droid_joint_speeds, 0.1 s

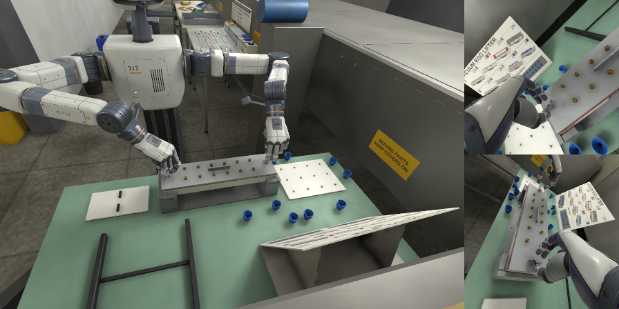R joints 101 27 -101 100 99 -45 0, 515 40 155, 0 1 -100, 31 95 1, 22, tips 15 29 124, 24 65 125, 6 66 125, -10 40 67, -22 39 60. L joints 86 85 -82 113 77 -59 23, 510 401 155, 0 0 -100, -99 14 0, 22, tips 15 -28 124, 24 -65 125, 6 -65 125, -10 -40 67, -21 -39 60. Torso joints 632. Base. Camera 1085 97 690, -73 21 -65, 24 97 5

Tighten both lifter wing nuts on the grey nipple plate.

[-0.03, -0.01, 0.04, -0.03, 0.09, -0.06, -0.11, 0.77, 0.000, 0.000, 0.000, 0.000, 0.000, 0.000, 0.000, 0.000, 0.000, 0.000, 0.000, 0.000, 0.000, 0.000, 0.000, 0.00, 0.00, 0.00, 0.00, 0.00, 0.00, 0.00, 0.77, 0.000, 0.000, 0.000, 0.000, 0.000, 0.000, 0.000, 0.000, 0.000, 0.000, 0.000, 0.000, 0.000, 0.000, 0.000, 0.000, 0.000, 0.000, 0.00]
